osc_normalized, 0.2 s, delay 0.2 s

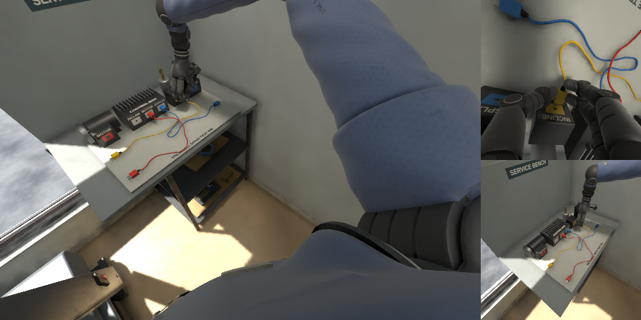R 959 -87 69, -9 18 -98, -68 71 19, 9, tips 0 -16 174, 15 14 177, -15 18 179. Base. Camera 128 -32 597, 56 -23 -79, -38 -92 0

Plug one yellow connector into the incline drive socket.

[0.004, 0.003, -0.004, 0.000, 0.000, 0.000, 1.00, 0.000, 0.000, 0.000, 0.000, 0.000, 0.000, 0.000, 0.000, 0.000, 0.000, 0.000, 0.000]
